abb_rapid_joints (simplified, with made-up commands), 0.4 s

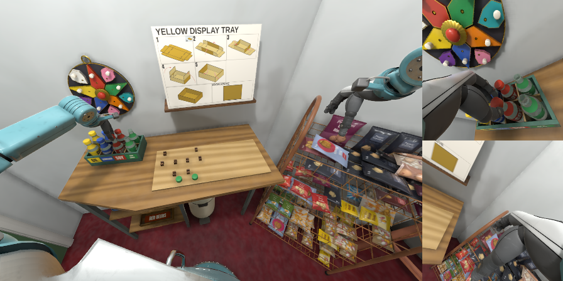R joints 74 39 -41 97 50 -99 36, 565 -254 338, 0 0 -100, 100 0 0, 96, tips 15 -12 123, 21 106 124, 4 106 125. L joints 26 74 -22 91 44 -70 60, 465 592 159, 0 0 -100, -67 -74 0, 22, tips 16 -27 124, 21 -65 125, 4 -64 126. Torso joints 384. Base. Camera 123 22 595, 69 19 -70, 26 -96 0
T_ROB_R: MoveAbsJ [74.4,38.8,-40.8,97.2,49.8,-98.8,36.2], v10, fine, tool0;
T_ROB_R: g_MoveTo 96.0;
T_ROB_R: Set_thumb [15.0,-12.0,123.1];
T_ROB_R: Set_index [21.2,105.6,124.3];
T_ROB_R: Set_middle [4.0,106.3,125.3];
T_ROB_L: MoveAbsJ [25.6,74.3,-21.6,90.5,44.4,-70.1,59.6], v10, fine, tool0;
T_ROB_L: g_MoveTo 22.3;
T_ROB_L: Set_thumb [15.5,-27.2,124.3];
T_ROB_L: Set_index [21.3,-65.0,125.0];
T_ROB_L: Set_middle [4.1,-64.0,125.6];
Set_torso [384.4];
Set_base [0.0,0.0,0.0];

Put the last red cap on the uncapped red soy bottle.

T_ROB_L: MoveAbsJ [25.4,73.0,-22.2,89.4,43.3,-69.4,59.4], v30, fine, tool0;
T_ROB_L: g_MoveTo 7.0;
T_ROB_L: Set_thumb [15.6,-33.4,123.1];
T_ROB_L: Set_index [20.8,-61.5,123.9];
T_ROB_L: Set_middle [4.3,-62.3,124.7];
Set_base [0.1,-0.2,0.0];
